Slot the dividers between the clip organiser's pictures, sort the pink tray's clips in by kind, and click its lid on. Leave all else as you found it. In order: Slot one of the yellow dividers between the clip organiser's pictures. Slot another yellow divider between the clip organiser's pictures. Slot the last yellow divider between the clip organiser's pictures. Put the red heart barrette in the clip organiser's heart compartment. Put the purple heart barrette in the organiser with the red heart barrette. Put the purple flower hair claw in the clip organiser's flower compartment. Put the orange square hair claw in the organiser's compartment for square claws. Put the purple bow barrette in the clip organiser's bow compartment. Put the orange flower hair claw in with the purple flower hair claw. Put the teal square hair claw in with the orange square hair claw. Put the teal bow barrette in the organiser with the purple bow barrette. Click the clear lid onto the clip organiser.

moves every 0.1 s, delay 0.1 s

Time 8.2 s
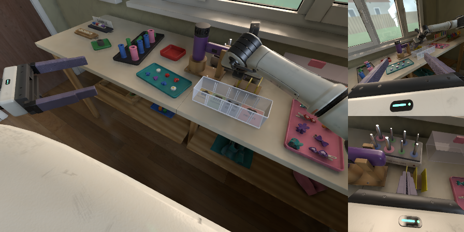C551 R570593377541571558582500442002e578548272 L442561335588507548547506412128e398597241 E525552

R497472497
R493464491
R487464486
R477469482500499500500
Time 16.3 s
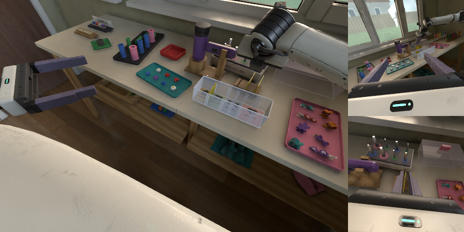C551 R577581372540571558582500443018e589537268 L442560335588507548547506412128e398597241 E525552

hold
hold
R499512500
R499524499500499500500
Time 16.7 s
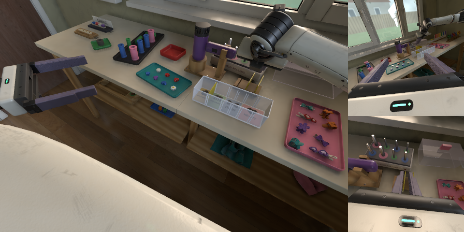C551 R577582372540571558582500443018e589537268 L442560335588507548547506412128e398597241 E525552

R499528499
R500523500
R499514500
R500504500
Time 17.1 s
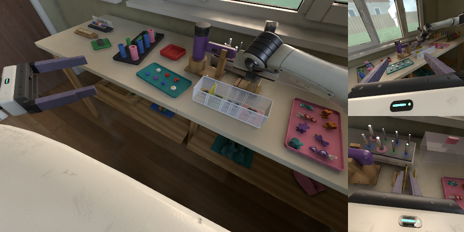C551 R577592372540571558583500444018e589543268 L442560335588507548547506412128e398597241 E525552

hold
R500500500500500500482
hold
hold
hold
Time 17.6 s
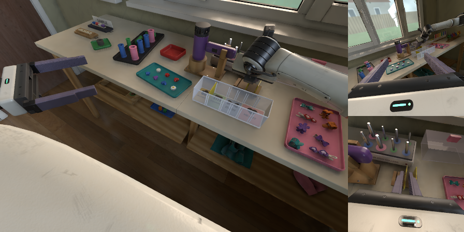C551 R577593372540571558583500444015e589543268 L442560335588507548547506412128e398597241 E525552

hold
hold
R500486500
R500472500
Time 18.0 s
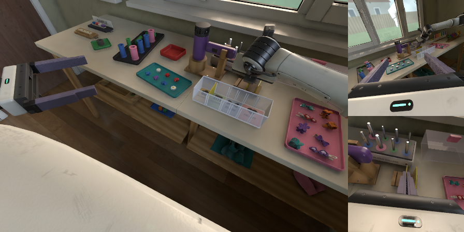C551 R577593371540571558583500444002e589543268 L442560335588507548547506412128e398597241 E525552

R498462498
R493461495
R481468486500499500500
R468479476
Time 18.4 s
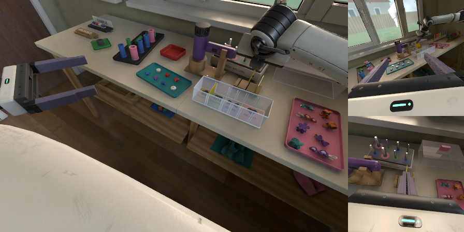C551 R573575368539571559583500444002e590535268 L442560335588507548547506412128e398597241 E525552

R462488471500499499500
R459493469
R458498469499498500500
R460501471
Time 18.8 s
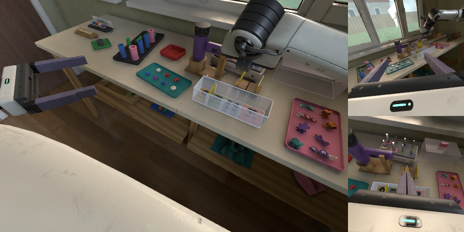C551 R557572357539570560584500446002e589533268 L442560335588507548547506412128e398597241 E525552

R474509480
R487515491
R496514497
R499508499
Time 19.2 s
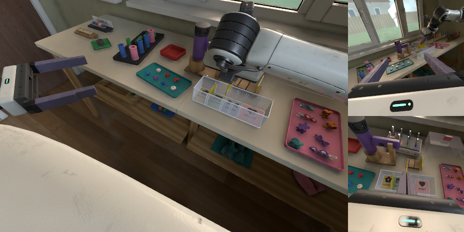C551 R548576350538571559585499447002e586535270 L442560335588507548547506412128e398597241 E525552

hold
hold
hold
R500502500
R500504500
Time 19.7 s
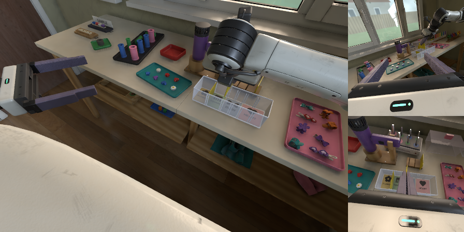C551 R548577350538571559585500447002e586536270 L442560335588507548547506412128e398597241 E525552

R500505500500499500500
R500505500
R500506500
R500506501
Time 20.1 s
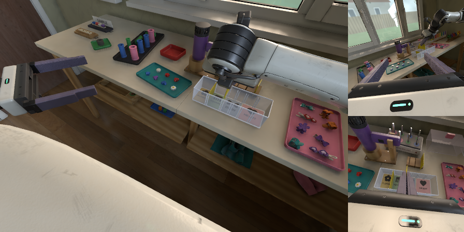C551 R548579350537571560585499447002e586537270 L442560335588507548547506412128e398597241 E525552

R500505501
R500505500
R499505500
R500505500
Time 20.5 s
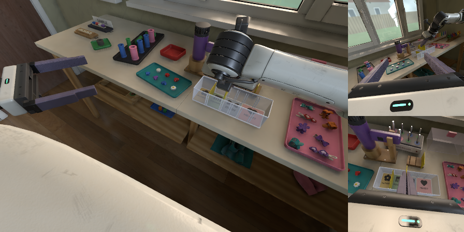C551 R548581350537571560585500447002e586538270 L442560335588507548547506412128e398597241 E525552

hold
hold
R500502500
R500508500
